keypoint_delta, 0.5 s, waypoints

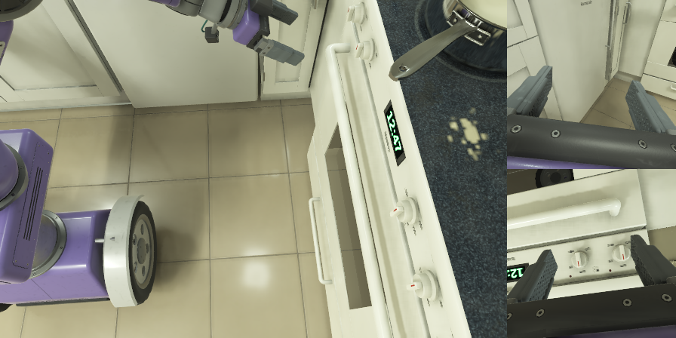R 70 529 514, 84 55 5, -6 0 100, 94. L -699 603 571, 81 17 56, 53 19 -83, 94. Camera 1363, -1 92 40, 100 1 0

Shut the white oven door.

done
